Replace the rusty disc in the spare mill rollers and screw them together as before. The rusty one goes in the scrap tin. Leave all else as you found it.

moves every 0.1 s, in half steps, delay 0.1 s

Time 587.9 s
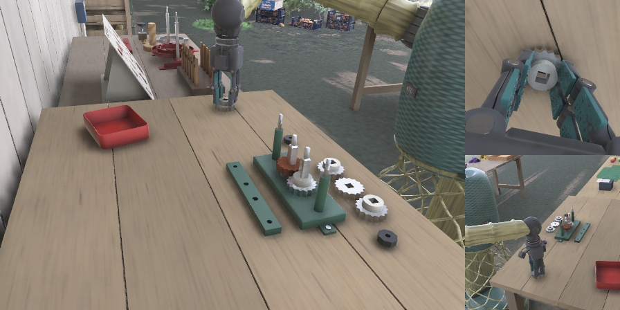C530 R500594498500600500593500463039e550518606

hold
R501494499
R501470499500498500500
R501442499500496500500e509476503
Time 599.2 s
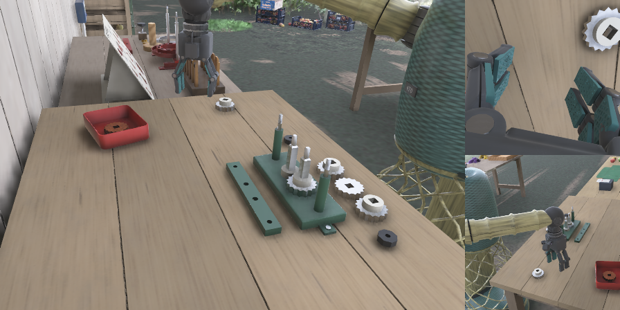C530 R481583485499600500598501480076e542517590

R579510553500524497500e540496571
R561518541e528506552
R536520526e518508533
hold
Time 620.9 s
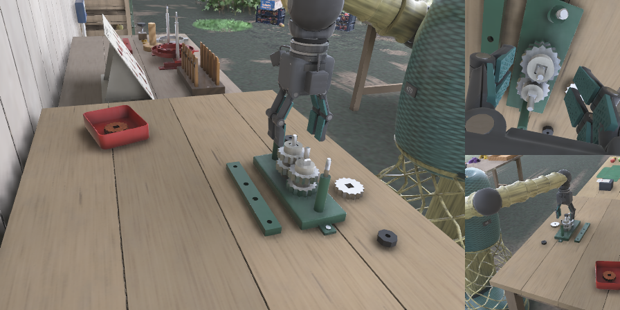C530 R534574402500600500595500531073e535507522

R591466479500502500500e515470476
R604506477e512482467
R601538477e507498463
R576566484500500500500e500516465
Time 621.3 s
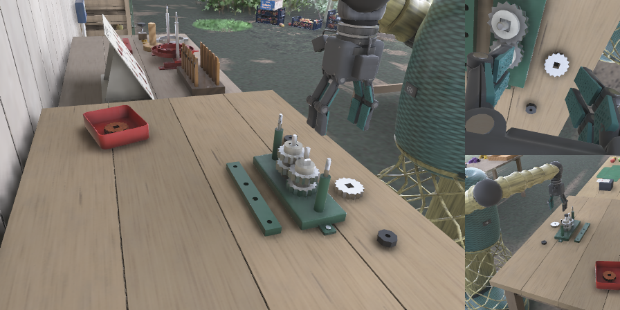C530 R554567397500600500595500530076e538499517

R545592490e491536472
R518598495e487544482
R506586500e488542486
R500554500e491528495
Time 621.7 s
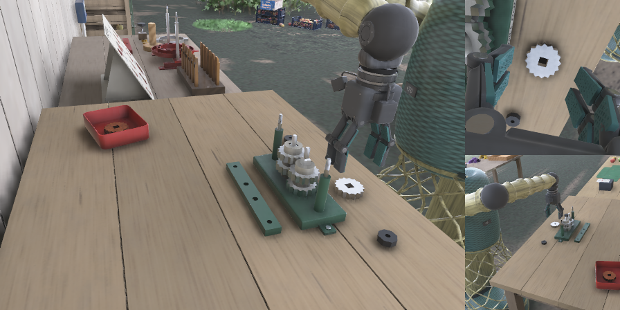C530 R563586395500600501595500530076e537505511

R500522500
hold
hold
hold
R501518501
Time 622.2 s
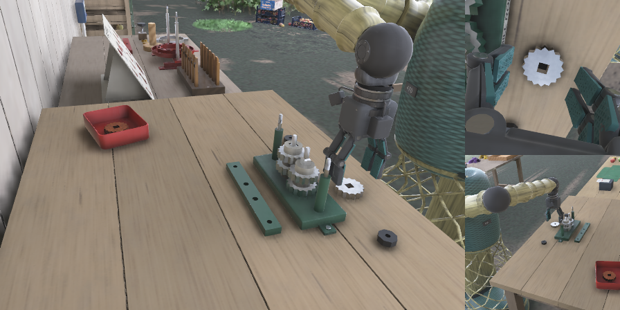C530 R563591395500600500595500530076e536509510

R501536501500500500494
R501540501e494524495
R501528499
R500516500
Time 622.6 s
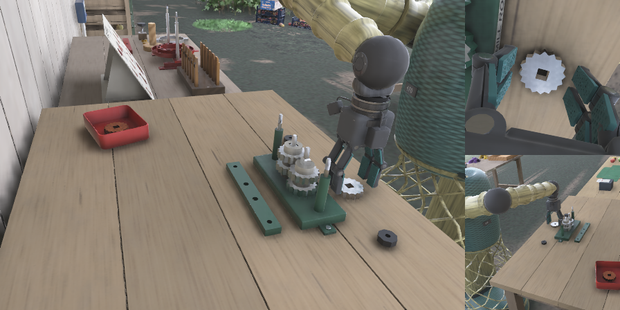C530 R563597396500600501595500530070e535512510

R500504500
hold
R500500500500500500460
R500500500500500500460
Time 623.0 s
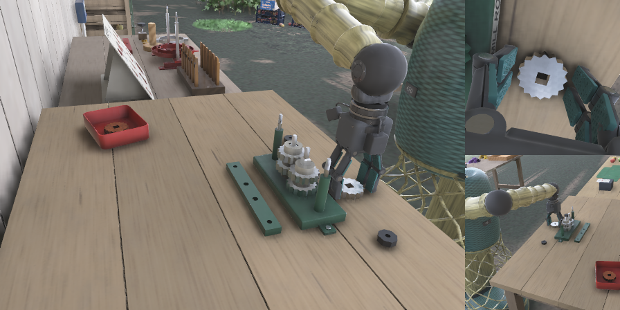C530 R563599396500600500595500530070e535513509

R500498500500500500460
R500498500500500500490
R500498500500500500490
R503498500500500500490
hold
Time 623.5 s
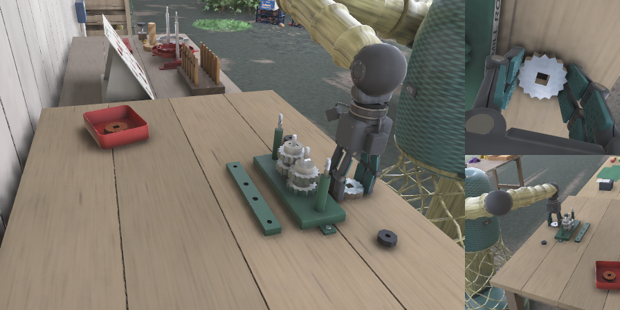C530 R563599396500600500595500530055e535513509

R500498500
hold
hold
hold
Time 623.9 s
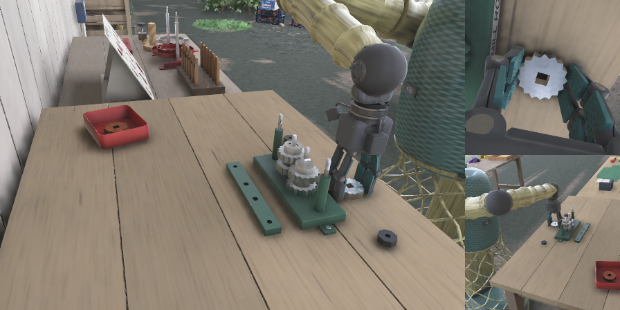C530 R563599396500600500595500530055e535513509

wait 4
R501470501
R501442501e507470510
R500418500e509464511
R499404499e512460511
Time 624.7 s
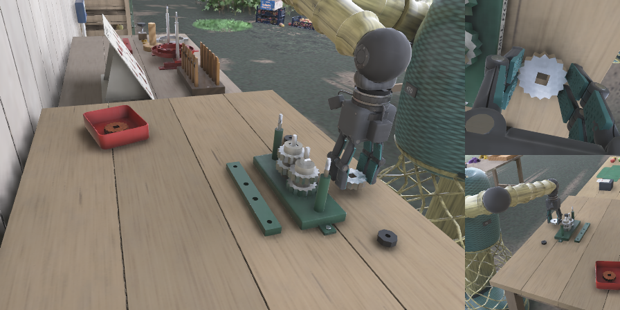C530 R563591396500600500595500530055e536509510

R490398496e514456511
R480404495e513462510
R454422490e509476505
R427444484e504492498
